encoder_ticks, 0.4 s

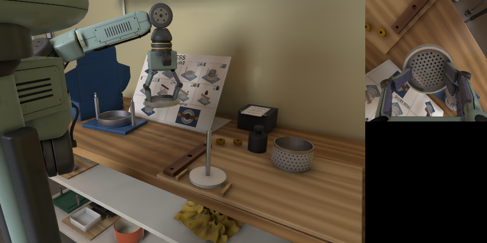R joints -54 110 66 104 64 106 82, 656 -23 152, 0 0 -100, -65 76 0, 81. Torso joints 576. Base. Camera -60 -438 356, 85 41 -33, 43 -90 0
1434,3299,2804,3231,2774,3256,2977,81,576,0,0,2048

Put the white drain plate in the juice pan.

1340,3320,2808,3138,2783,3288,3154,81,575,0,0,2048
